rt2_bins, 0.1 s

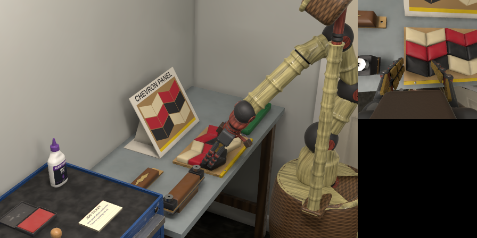R 392 205 63, 48 -6 -88, 6 -99 10, 81. Camera -487 1854 1268, 47 -74 -49, -85 -53 0

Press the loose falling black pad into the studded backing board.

0 131 118 129 130 133 127 98
